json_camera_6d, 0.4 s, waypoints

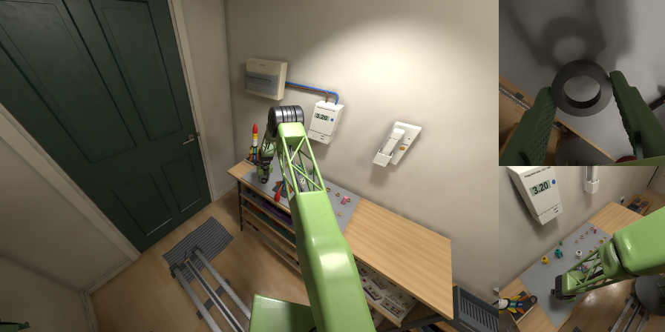R 110 112 1268, 0 78 63, 95 -19 24, 54. Base. Camera 931, 0 -78 -63
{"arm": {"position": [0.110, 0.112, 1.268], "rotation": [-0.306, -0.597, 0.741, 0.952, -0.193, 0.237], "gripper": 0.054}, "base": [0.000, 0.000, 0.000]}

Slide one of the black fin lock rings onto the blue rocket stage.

{"arm": {"position": [0.131, 0.062, 1.215], "rotation": [-0.306, -0.597, 0.741, 0.952, -0.191, 0.240], "gripper": 0.044}, "base": [0.000, 0.000, -0.001]}
